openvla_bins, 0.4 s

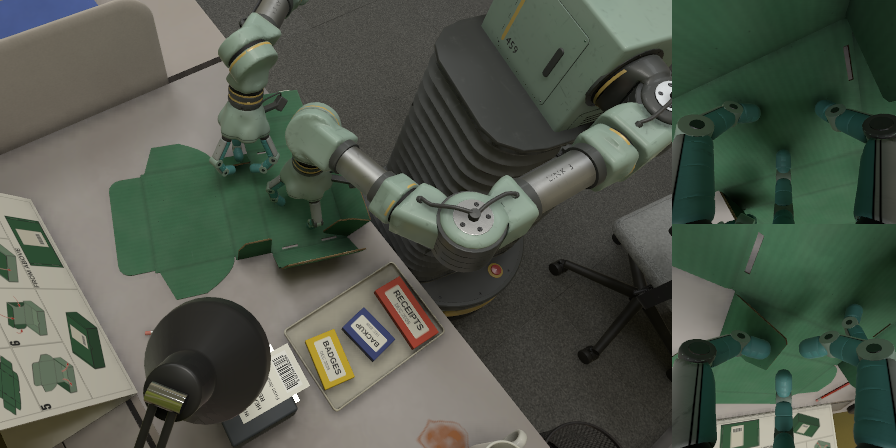R -183 -108 993, -18 69 70, 32 71 -63, 32, tips 0 -23 132, 21 12 133, -21 12 133. L -67 -38 1011, -14 45 88, 40 84 -36, 64, tips 0 44 146, 31 -17 144, -35 -21 145. Base. Camera 1660, 13 -43 -89

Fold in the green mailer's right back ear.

109 109 139 161 121 138 42 128 130 128 125 126 128 129 127 128 128 128 128 128 128 128 132 128 128 128 128 128 128 128 128 128 128 128 128
